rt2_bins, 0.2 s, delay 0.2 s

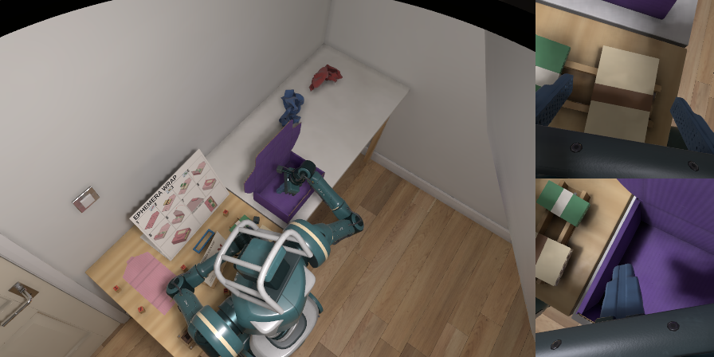R 337 -390 957, 35 35 -87, 72 -70 0, 0. L 264 -195 886, 9 -52 -85, -99 -17 0, 110. Base. Camera -175 247 2461, 34 -37 -86, -71 -70 2

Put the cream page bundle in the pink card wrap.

0 128 128 128 128 128 128 255 127 127 116 128 128 128 0 128 128 128
